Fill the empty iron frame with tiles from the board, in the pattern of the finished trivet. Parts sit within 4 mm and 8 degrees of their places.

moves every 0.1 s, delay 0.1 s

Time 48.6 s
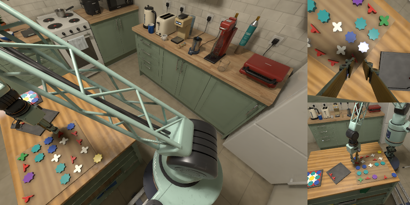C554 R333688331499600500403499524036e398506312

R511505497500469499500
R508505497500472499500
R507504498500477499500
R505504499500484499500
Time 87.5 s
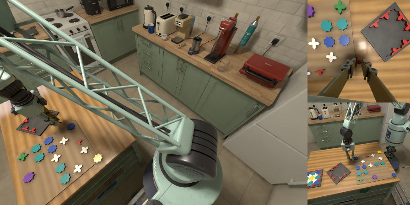C554 R329685346502600499446502584027e399508321

R463502517501471502500
R466503516501471502500
R470503515500471502500
R474503513500472502500
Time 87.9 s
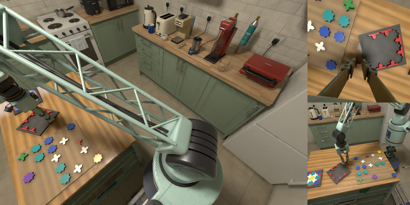C554 R313686353502600499413502550027e393521325

R478504511501476502500
R482505508501482502500
R487506506501490502500
R491507504500496502500
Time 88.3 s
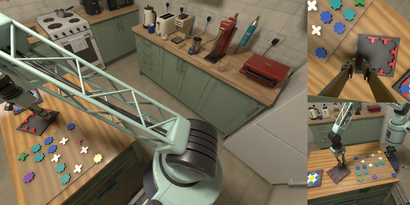C554 R305688357501600500403501525027e390528326

R495507502500499501500
R499506500
R500505500
R500503500
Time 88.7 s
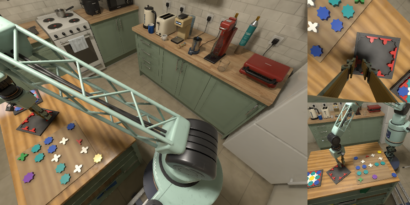C554 R304690358501600500403501524027e389530327

hold
hold
hold
R500501500
R500502501499500499500
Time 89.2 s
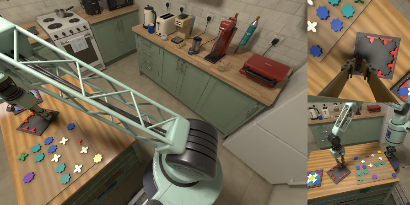C554 R304690358500600500403500524027e389530327

R500506501
R500509500
R500509500
R500506500
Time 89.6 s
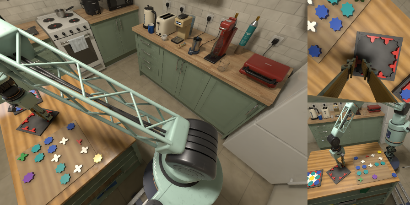C554 R304693358502600499403502524027e388532327

R500503500
hold
hold
R500500500500500500510
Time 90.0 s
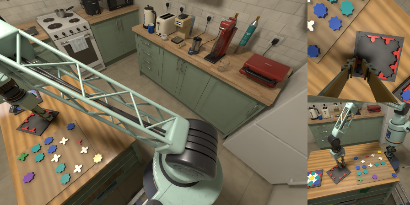C554 R304694358501600499403501524027e387533328

R500500500500500500506
hold
hold
R500497500
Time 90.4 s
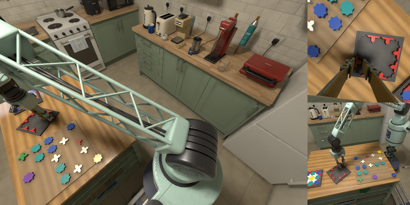C554 R304694358501600499403501524033e387533328

R500491500
R503487498500503500503
R509486495500510500500
R518488490500518499500
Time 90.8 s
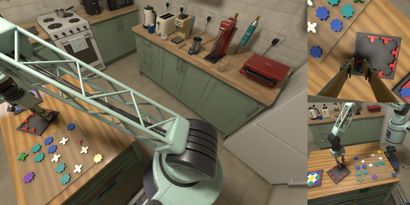C554 R305691357501600499404501527034e388531327

R528490484500525499500
R535491480500529499500
R540493477500530499500
R542495476500530499500
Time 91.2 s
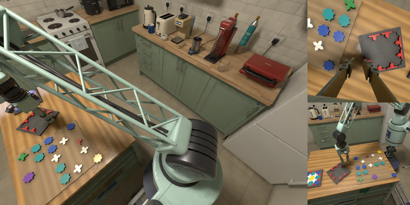C554 R317687350500600499420500560036e393519324

R543496475500530499500
R543497475499529498500
R543498475499529498500
R542500475499530498500
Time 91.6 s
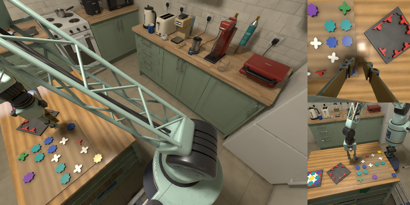C554 R334685340499600500452499588036e400506319

R543501475499530498500
R543501476499530498500
R543502476499530498500
R541502476499529498500
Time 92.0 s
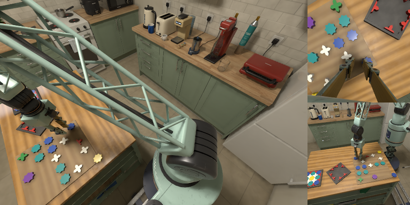C554 R352685330498600500495499600036e405497314

R539504477499529498500
R535505479499530498500
R531506482499530498500
R525506486499527498500
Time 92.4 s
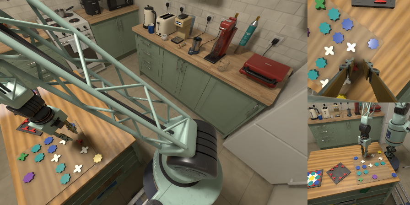C554 R368687320498600501538500593036e408492309

R519507489499522499500
R514507492499515499500
R509507495499507499500
R504505498
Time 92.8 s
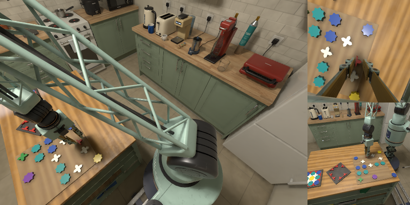C554 R376690316499600500562500578036e408492307

R501502499500500499500
hold
hold
hold
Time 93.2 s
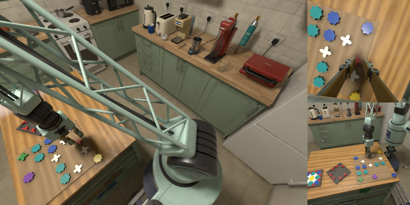C554 R376691316500600500563500578036e407492307

R500505500
R500508500
R500510500
R500507500
